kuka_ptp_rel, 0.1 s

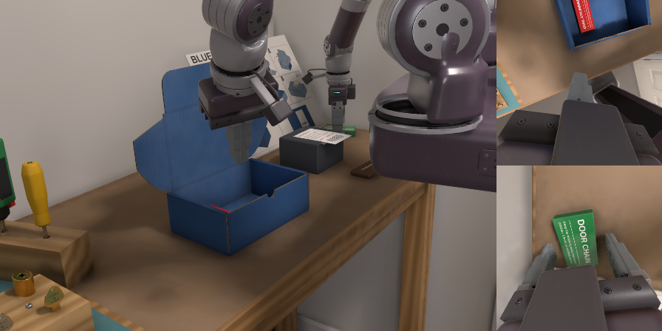R joints 44 70 7 65 -4 36 124, 428 -561 879, 1 -7 -100, -27 96 -7, 79. L joints 24 -19 55 119 53 31 -112, 312 199 1058, 24 -34 -91, -65 -75 11, 0. Torso joints 811. Base. Camera -53 818 1300, 46 -82 -35, -88 -48 -5

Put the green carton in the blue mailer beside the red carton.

R: PTP_REL {A1 0.05, A2 0.68, A3 -0.05, A4 -0.60, A5 0.00, A6 -0.03, A7 -0.05}
